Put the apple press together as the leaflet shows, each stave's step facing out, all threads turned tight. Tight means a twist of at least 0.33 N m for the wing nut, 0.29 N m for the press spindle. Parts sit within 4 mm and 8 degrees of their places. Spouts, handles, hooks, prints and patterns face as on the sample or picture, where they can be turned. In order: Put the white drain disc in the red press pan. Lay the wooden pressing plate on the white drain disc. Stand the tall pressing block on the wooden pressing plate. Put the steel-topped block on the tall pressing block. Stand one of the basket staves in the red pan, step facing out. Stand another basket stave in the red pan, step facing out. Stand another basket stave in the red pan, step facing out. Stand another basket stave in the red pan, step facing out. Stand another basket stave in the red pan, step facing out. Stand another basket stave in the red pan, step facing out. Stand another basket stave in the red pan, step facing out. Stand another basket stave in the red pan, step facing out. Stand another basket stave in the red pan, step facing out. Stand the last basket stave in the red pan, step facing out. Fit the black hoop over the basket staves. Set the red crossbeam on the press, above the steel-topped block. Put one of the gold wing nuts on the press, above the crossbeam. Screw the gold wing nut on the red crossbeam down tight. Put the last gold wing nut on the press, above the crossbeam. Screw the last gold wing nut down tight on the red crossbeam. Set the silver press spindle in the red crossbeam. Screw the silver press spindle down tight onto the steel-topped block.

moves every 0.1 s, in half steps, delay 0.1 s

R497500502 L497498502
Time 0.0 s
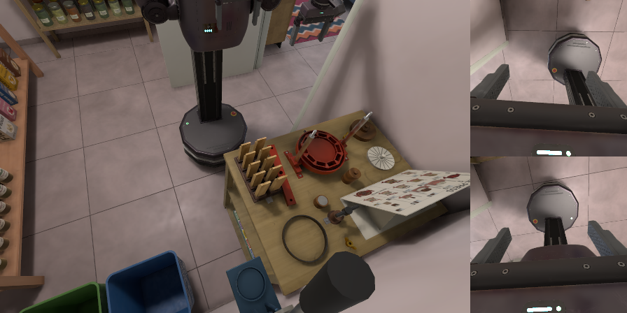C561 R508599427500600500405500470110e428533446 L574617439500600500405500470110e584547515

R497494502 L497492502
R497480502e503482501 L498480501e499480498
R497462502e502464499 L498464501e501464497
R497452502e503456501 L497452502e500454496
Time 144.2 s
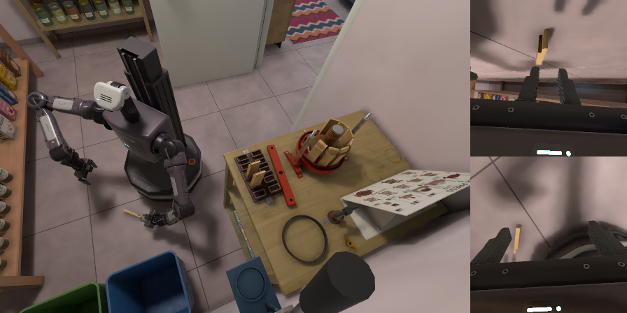C561 R297822387500600500503500600110e264722445 L366878335421558523472500404026e453768322

L493536504506506517500
L497524502505500511500
L498508501502498506500
hold
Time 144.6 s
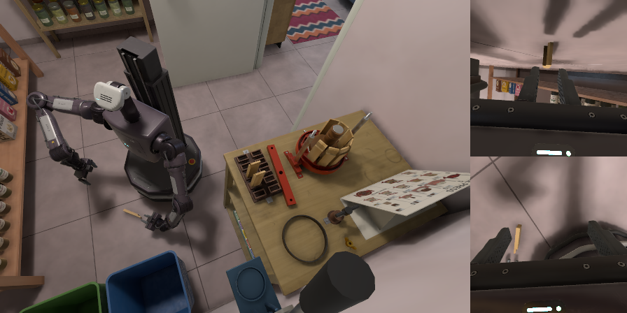C561 R297822387500600500503500600110e264722445 L365886336417546532464501407026e448781331

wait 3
L500500500
hold
hold
L489510502
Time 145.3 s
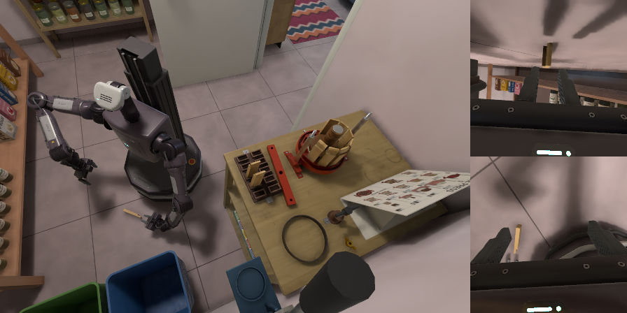C561 R297822387500600500503500600110e264722445 L365886336416545531465500406026e448782332

L478520507
L474522512
L473522510499500498500
L472520511
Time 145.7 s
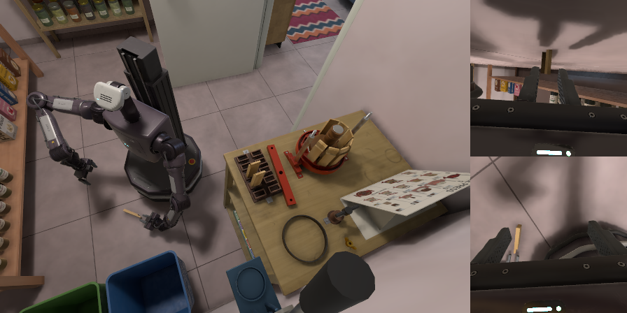C561 R297822387500600500503500600110e264722445 L360891337416545531465500406026e444785335

L470516510500500500500
L475514509
L479510509
L489504505
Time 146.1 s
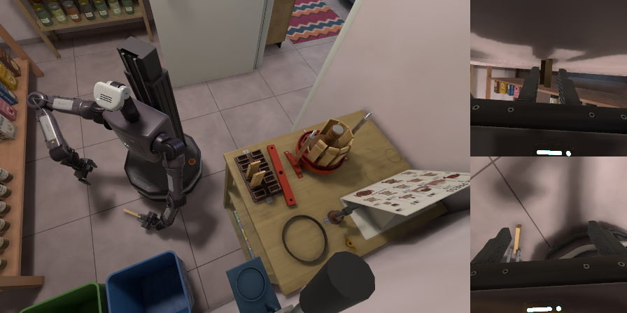C561 R296822387500600500503500600110e264722445 L354894340417546531465500406026e438790340

hold
hold
L500500500500500500474
hold
hold
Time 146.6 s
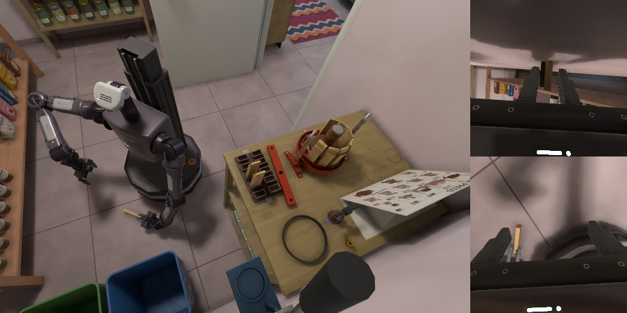C561 R296822387500600500503500600110e264722445 L353895340417546531465500406026e436791341

hold
hold
hold
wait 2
L500476500
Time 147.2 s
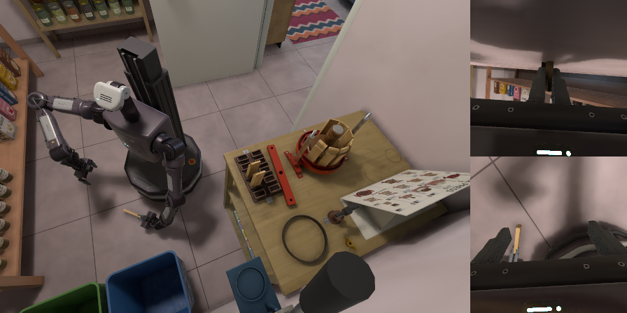C561 R296822387500600500503500600110e264722445 L353895340417546531465500406008e436791341

L502452499499500498500
L505432497496502493500
L509422499494504487500
L513422499491510475500e534404428
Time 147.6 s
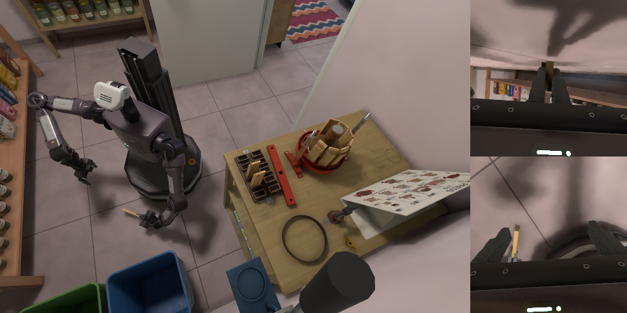C561 R296822387500600500503500600110e264722445 L354886340418549531465500406008e442782331

L516426502487518465500e526404440
L518428502484522460500e514410452
L522430500481522460500
L525430498478520459500
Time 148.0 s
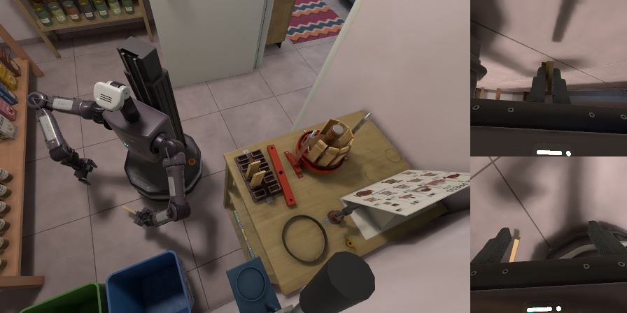C561 R297822387500600500503500600110e264722445 L357870339436570532455500411008e449761317

L527432497477520460500
L528432496475522461500e471434481
L529432493473522462500e465446487
L528432491472520464500
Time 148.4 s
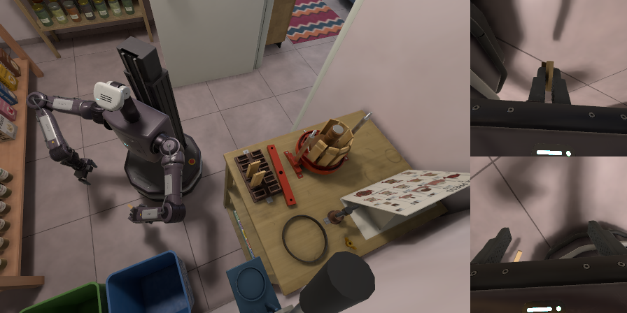C561 R296822387500600500503500600110e264722445 L363855338464590525442500419008e445743311

L528432491472520464500
L528430491470520465500
L527428490468520466500
L527428490468520469500
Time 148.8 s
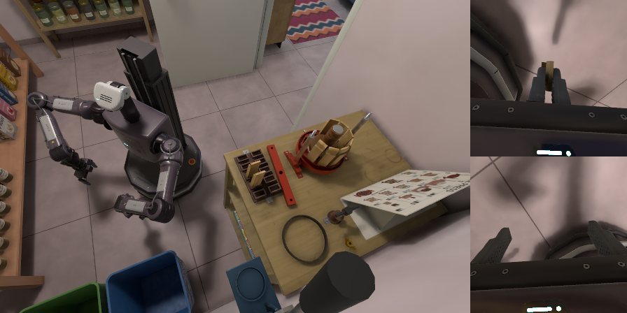C561 R296822387500600500503500600110e264722445 L370840336492599507430500429008e434730310

L527426490466520470500e416432521
L524424489464518471500e407424534
L521424489463518472500e405418548
L518436491469516477500e418426553
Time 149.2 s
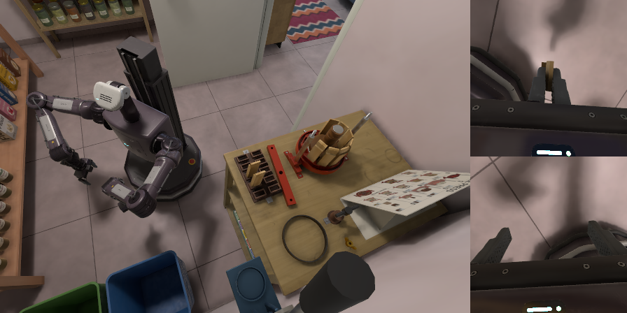C561 R296822387500600500503500600110e264722445 L376824333514597480420499440008e417715314

L515450493477512484500e440438551
L509472496486506490500e464464533
Le486492511
hold
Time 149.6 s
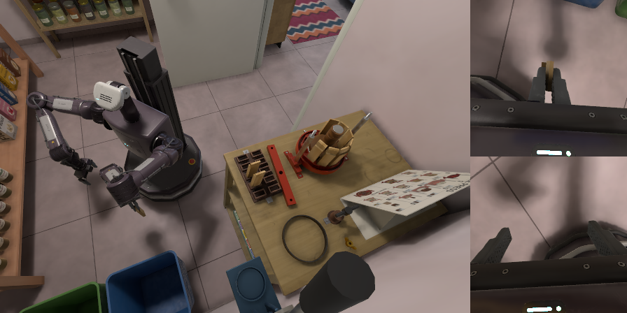C561 R296822387500600500503500600110e264722445 L379813331523590462415500448008e403701324

hold
hold
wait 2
L499500503
hold
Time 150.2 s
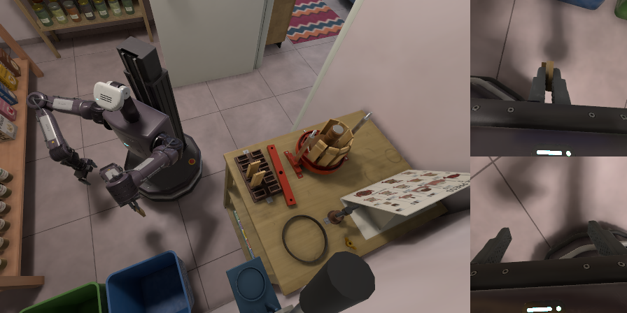C561 R296822387500600500503500600110e264722445 L379813331524589461415500448008e403702324

hold
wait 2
R503494501e501494497 L502494499e502496499
R503486501e501488497 L502486499e502488499
R500478500e499482498 L501480502e499480498
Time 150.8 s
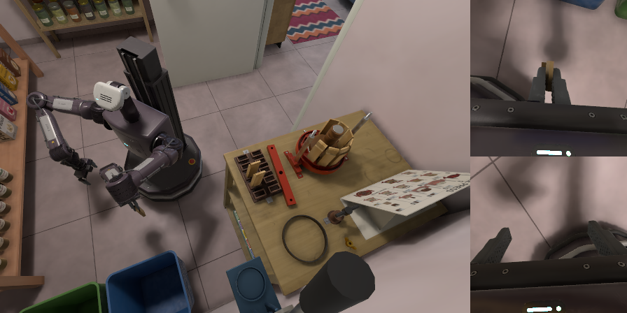C561 R297822387500600500503500600110e264722445 L379813332524589461415500448008e403702324

R500474500e499474498 L501474502e499476498
R500470500e501468497 L500470500e500470500
R501462502e499466498 L500464500e502466499
R503456501e500462500 L501456502e502460499
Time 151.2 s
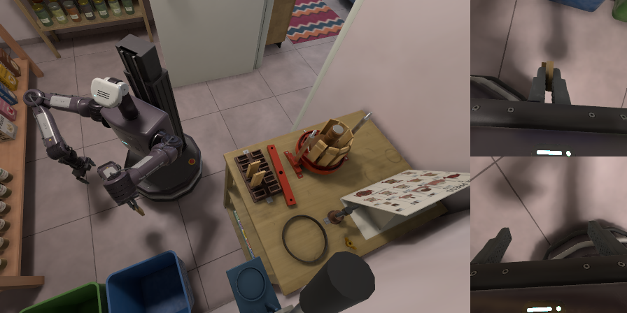C561 R296816387500600500503500600110e264716445 L379807332524589461415500448008e403696324

R503452501e500458500 L503450501e504456500
R500454500e500460500 L503454501e503458501
R500456500e500462500 L501458502e500460500
R500460500e501462497 L500462500e500462500
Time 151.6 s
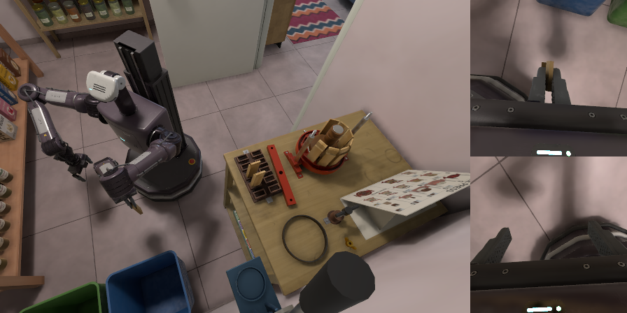C561 R297806387500600500503500600110e264708446 L379797332524589461415500448008e404687324

R501464502e500464496 L500464500e500466500
R503466501e500466496 L502466499e499468498
R502460499e499462498 L503460501e500462500
R500460500e499462498 L501460502e500460500
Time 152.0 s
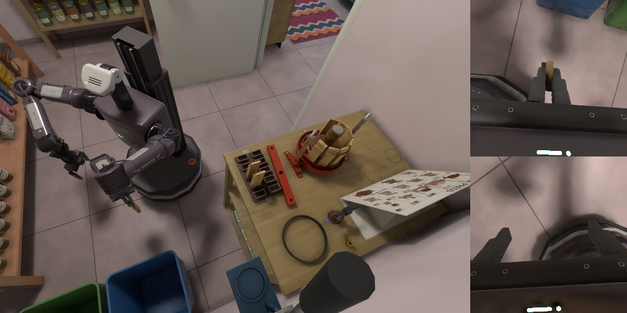C561 R297798387500600500503500600110e264700446 L379789332524589461415500448008e404679324

R501462502e499462498 L501462502e499464498
R501460502e501460497 L500462500e499462498
R500460500e501460497 L502460499e500460500
R503460501e501462497 L503460501e500462500
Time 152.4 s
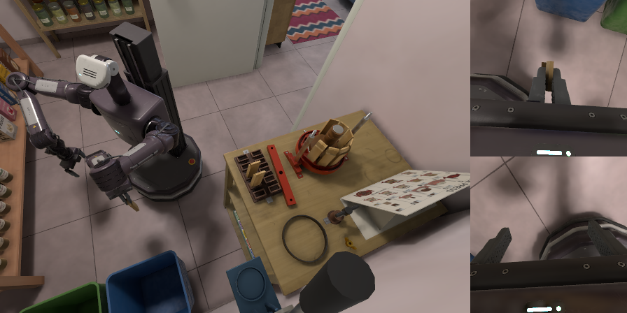C561 R297789387500600500503500600110e264691446 L379781332524589461415500448008e404670324

R503462501e501462497 L501462502e500464500
R501464502e501464497 L500464500e499466498
R500460500e499462498 L500460500e499462498
R500454500e499458498 L503456501e502458499
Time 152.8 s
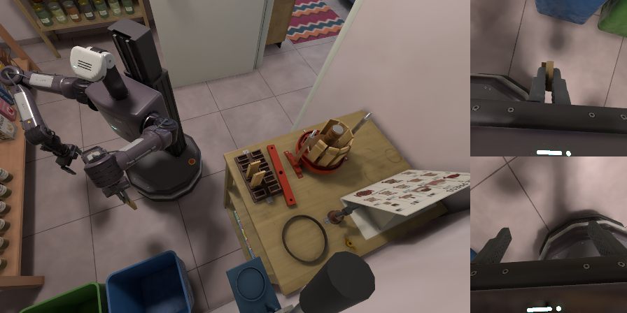C561 R297781387500600500503500600110e264683446 L379772332524589461415500448008e404662324

R503456501e501458497 L503456501e502458499
R503458501e501460497 L501460502e500460500
R500464500e500462496 L501464502e497464499
R501460502e501460497 L503460501e499462498
